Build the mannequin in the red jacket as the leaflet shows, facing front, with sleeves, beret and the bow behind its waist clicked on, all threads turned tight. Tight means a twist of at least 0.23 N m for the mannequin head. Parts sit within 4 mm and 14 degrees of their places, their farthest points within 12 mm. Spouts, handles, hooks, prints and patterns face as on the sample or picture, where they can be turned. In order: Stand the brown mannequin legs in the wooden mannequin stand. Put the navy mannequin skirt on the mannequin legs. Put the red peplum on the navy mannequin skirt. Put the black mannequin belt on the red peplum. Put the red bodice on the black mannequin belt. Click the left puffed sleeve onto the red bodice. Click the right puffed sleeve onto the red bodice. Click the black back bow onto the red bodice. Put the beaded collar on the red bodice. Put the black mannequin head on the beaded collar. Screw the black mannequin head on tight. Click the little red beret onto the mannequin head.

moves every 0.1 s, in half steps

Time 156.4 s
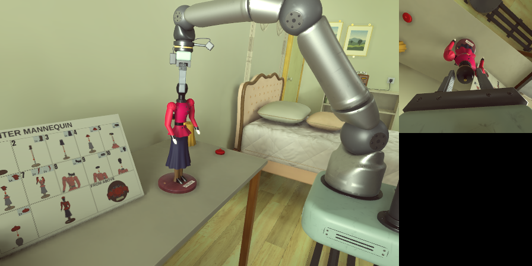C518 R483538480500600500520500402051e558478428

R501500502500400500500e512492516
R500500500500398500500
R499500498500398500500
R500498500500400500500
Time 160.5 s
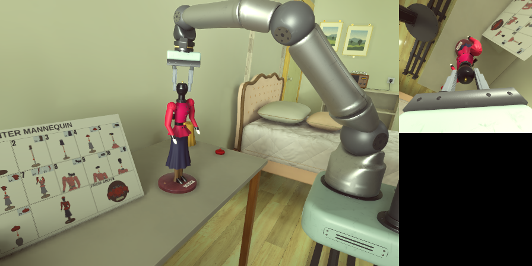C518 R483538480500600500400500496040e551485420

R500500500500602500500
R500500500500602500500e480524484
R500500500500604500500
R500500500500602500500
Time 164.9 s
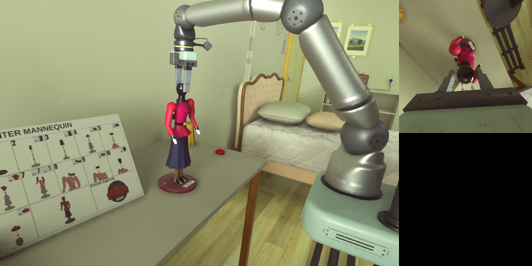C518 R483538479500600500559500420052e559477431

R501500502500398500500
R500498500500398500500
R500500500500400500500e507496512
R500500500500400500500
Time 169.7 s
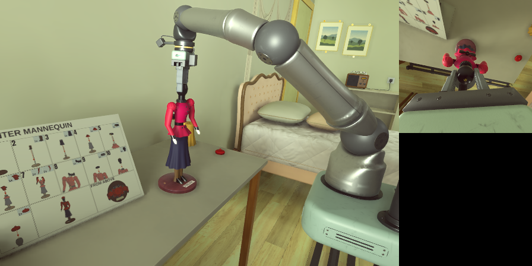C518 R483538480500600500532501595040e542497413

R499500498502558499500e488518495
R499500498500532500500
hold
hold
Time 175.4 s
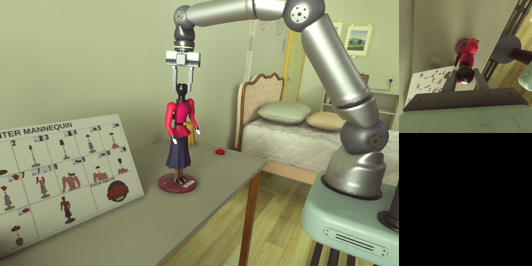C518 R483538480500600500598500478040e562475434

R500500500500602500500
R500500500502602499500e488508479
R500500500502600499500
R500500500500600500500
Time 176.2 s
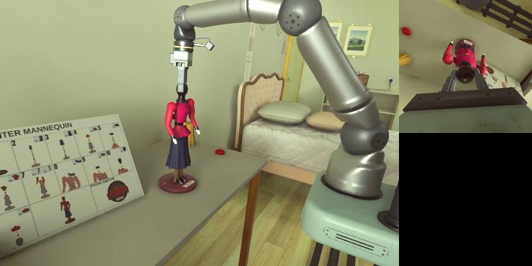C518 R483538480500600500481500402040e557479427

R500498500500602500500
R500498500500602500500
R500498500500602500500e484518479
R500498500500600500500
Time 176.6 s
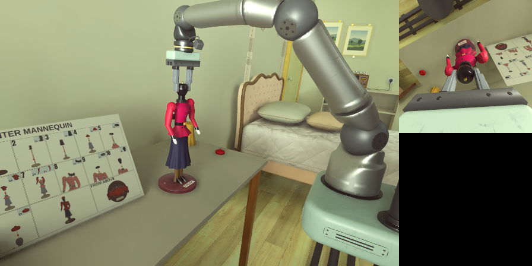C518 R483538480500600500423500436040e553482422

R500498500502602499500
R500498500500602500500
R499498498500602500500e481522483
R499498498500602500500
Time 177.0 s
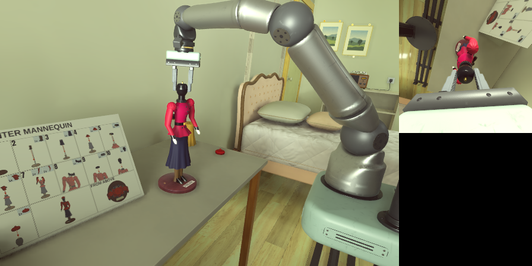C518 R483538480500600500401500517040e550486419

R499498498500600500500
R499498498500602500500e479522487
R500500500500602500497
R501500502500602500500
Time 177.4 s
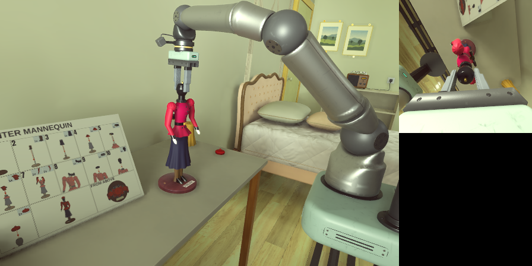C518 R483538479500600500440500580041e546491415

R503500501500604500500e481526490
R502500499499606498500
R500500500499604498500
R502502499500600500500e482524489
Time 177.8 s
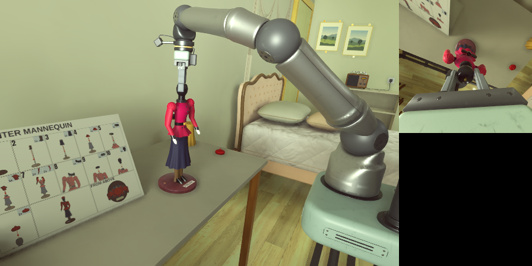C518 R483538480500600499513501599041e542496414

R500502500500584500500
R499502498500560500500
R502502499500534500500
hold
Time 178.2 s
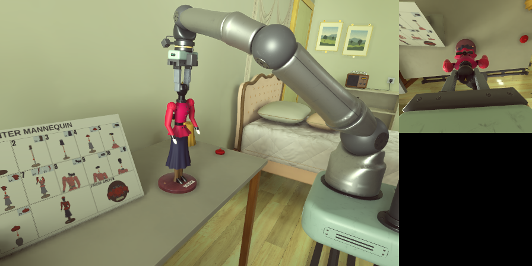C518 R483538480500600500554500584040e540499412

hold
R499500498500502500512
hold
hold
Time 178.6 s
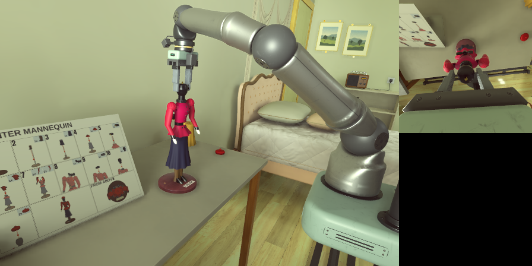C518 R483538479500600500556500583052e540499412

hold
R501500502500494500500
R501500502500466500500
R500500500500434500500e506490503
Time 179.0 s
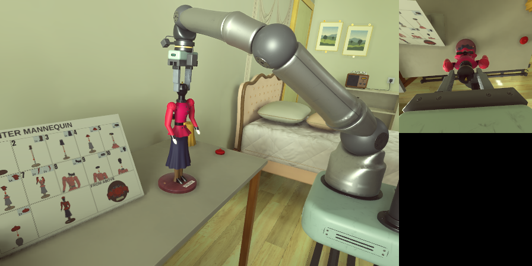C518 R483538480500600500547500588052e541498413

R500500500500420500500
R500500500500418500500
R500500500500420500500
R500500500500422500500
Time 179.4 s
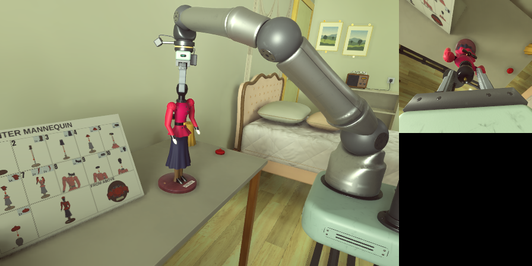C518 R483538480500600500488500599052e543494414

R500500500500436500500e509488504
R500500500500454500500
R500500500500476500500
R500500500500492500500
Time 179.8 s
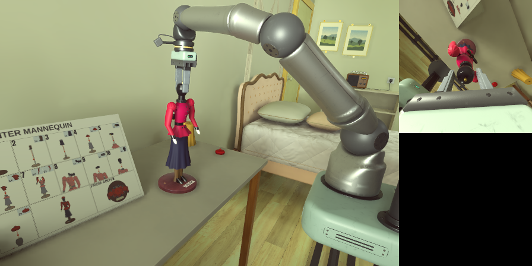C518 R483538480500600500454500589052e545492415

R500500500
hold
R500500500500500500485
hold
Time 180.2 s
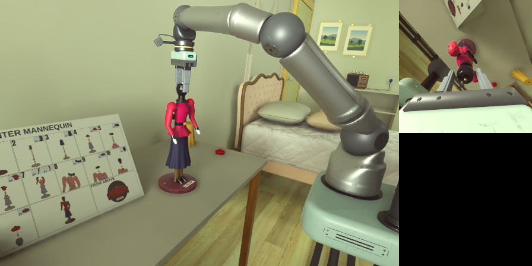C518 R483538480500600500453500588043e545492415

hold
hold
R500500500500508500500
R500500500500540500497
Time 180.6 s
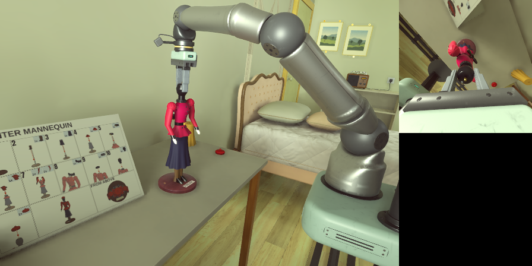C518 R483538480500600500454500589040e545492415

R500500500500574500506
R500500500500592500500e484524488
R500500500500594500500
R500500500500596500500
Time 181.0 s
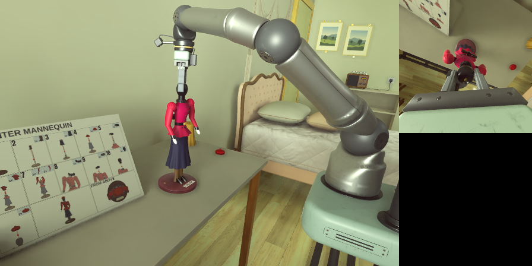C518 R483538480500600500513500599041e542496413

R502500499500592500500e486524492
R502500499500576500500
R499500498500556500500
R499500498500532500500
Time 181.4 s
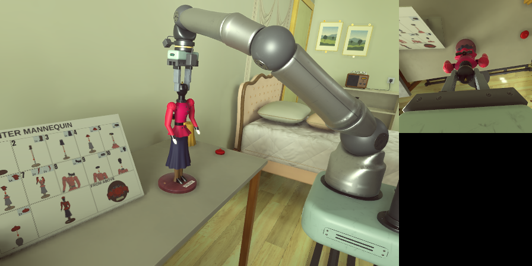C518 R483538480500600500563500578040e540500412

hold
hold
R501500497500502500513
hold
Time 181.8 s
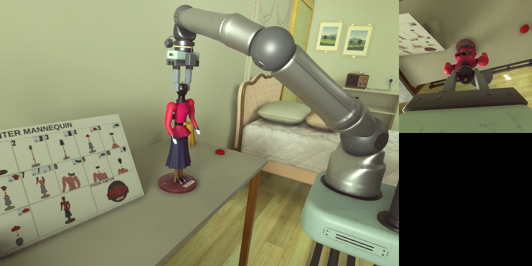C518 R483538480500600500566500575040e540500412

hold
hold
hold
hold
R500480500
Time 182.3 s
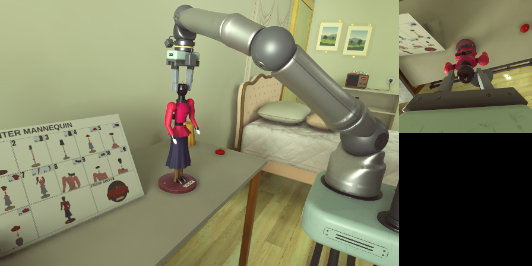C518 R483537480500600500567500574053e540500412

R502456503
R513438515501500502500
R527436528505500504500
R548456549508500509500e519474501
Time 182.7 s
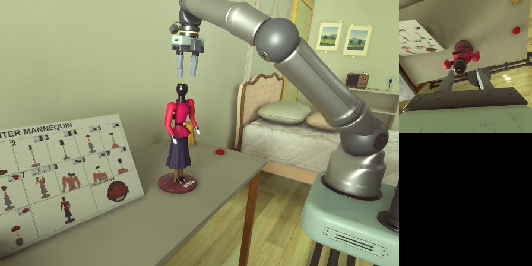C518 R486526483498600501567500574053e543495416

R561484564511498515500e518480487
R559518572513498515500
R551544575513498515500
R542562571513498515500
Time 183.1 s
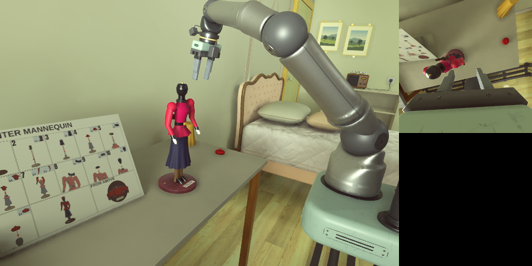C518 R500530500485598511566502576053e546492413

R538568568515498515500
R532574565514498513500e489512501
R529578564512500514500e485514511
R529580564512500514500e486510517
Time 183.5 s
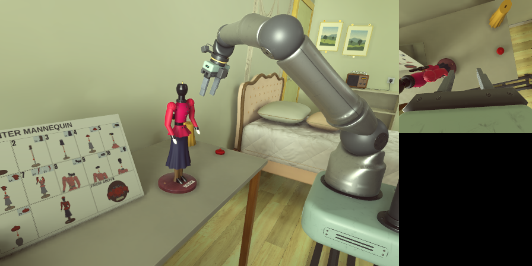C518 R506545513476595519565501576053e544494414

R530576561512498514500e489506525
R528578562512498514500e490506531
R528578562512500514500e490508540
R529576560512500514500e490510547
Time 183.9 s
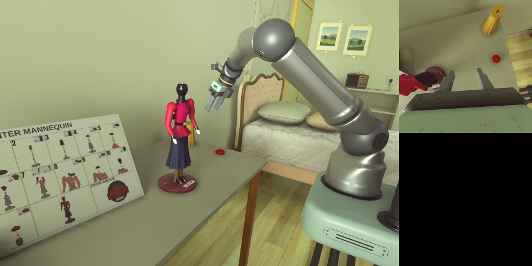C518 R513564528465589528564501577053e542495421

R529576560512498514500e486512553
R530578561512498514500e485516563
R528578562512498514500e484524569
R530578561512498514500e483534572
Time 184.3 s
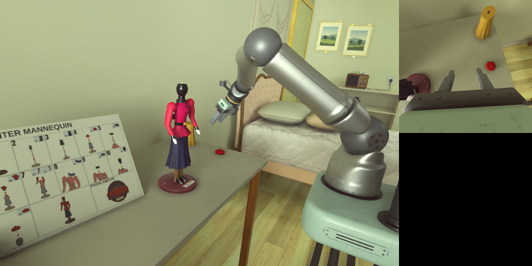C518 R520581541455582535562501578053e539499435

R529576560511498515500e482542574
R530576561511500515500e481552577
R528576562512498514500e482560579
R527576560512498514500e485570580
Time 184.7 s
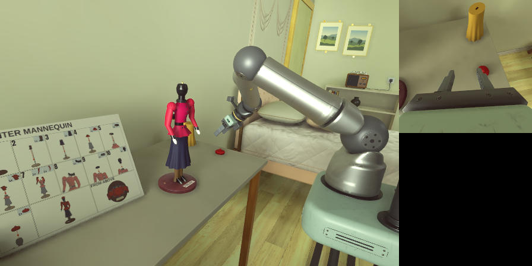C518 R526598555447574541561501579053e535510452

R529574560513498515500e491574578
R527570556512498514500e498572574
R526562550510500513500e503566567
R519548538508500509500
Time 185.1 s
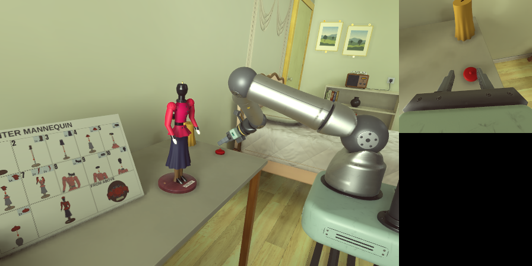C518 R531611565440566546561501579053e534526468

R512530525506500506500
R506514510
hold
hold
hold
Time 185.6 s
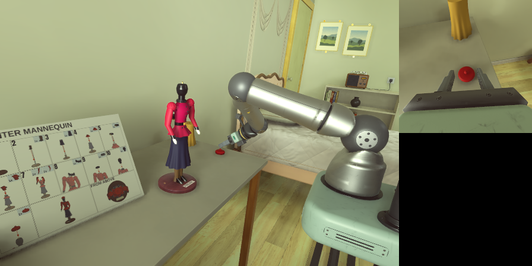C518 R533616569438563547561500579053e535530473

hold
R494514506500500500514
R487530510
R486536512
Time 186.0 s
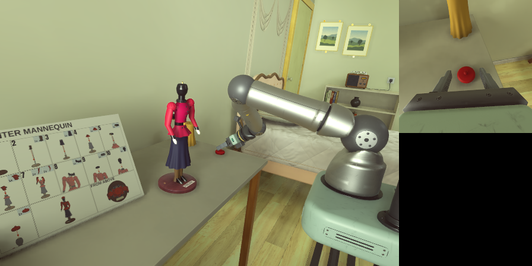C518 R531620570438563547561500580067e535532474

R485532511e498530508
R489526509e497524504
R490520506e497520504
R496510505e499510503
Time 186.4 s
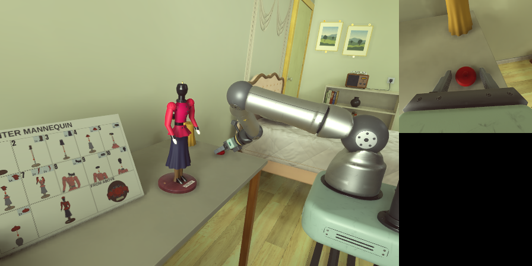C518 R529625572438563547561500580067e534537475

hold
hold
hold
R500500500500500500483
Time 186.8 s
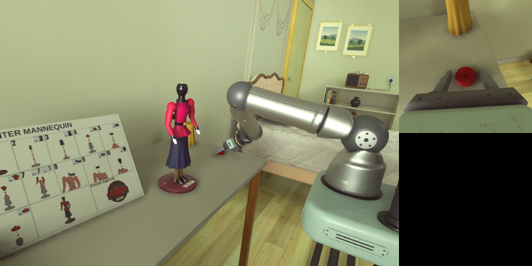C518 R529625572438563547561500579067e535538476

hold
hold
hold
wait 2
R500478500500500500496
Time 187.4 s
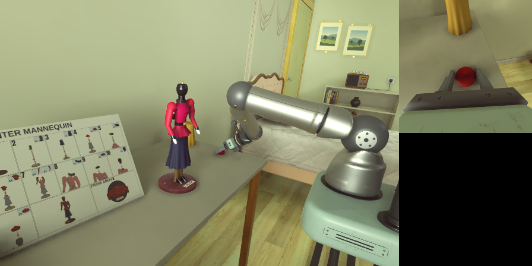C518 R529625572438563547561500579051e535538476

R498454497
R493436488500496500500e499454478
R486428476500494500500e498448467
R480420461500492500500e498438455
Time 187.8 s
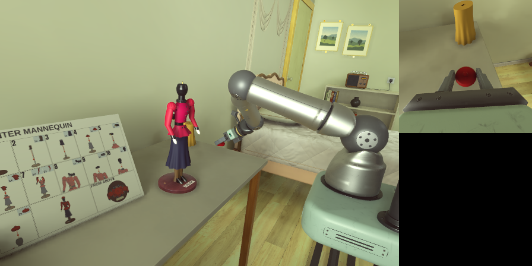C518 R527610568437563545558500581050e534528471

R472416447500488500500e500432447
R468416442499486498500e503432443
R468416442500486500500e507434443
R468416442500486500500e513436442
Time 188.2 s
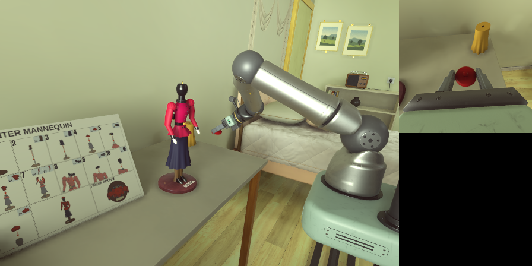C518 R520592555433563539550500587050e535513458

R469418441498486501500e517436440
R468416440498486501500e521438440
R469416441500486500500e523440439
R468418440500486500500e528444439
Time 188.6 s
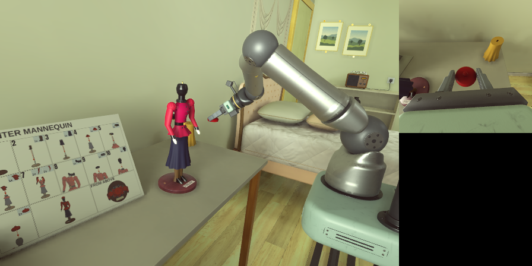C518 R513573542429563532541500591050e539500445

R467418438500486500500e532446438
R467422436500486500500e535450439
R466424434500486500500e536454441
R465426433500486500500e537460440
